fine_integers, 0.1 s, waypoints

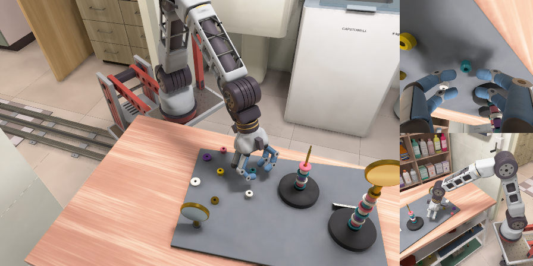R 897 -118 889, 35 -6 -94, 20 98 1, 31, tips 18 -23 130, 18 24 131, -18 23 131, -18 -24 131. Base. Camera 1229 -546 1607, -57 41 -71, 64 76 -7
89749,-11794,88936,2787,27676,-426,3100,1820,-2340,13045,1842,2360,13057,-1842,2310,13055,-1842,-2371,13055,0,0,0

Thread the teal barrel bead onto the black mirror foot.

89749,-11795,87636,2631,27716,-391,2709,1820,-2140,13045,1842,2160,13057,-1842,2210,13055,-1842,-2171,13055,-17,-10,0
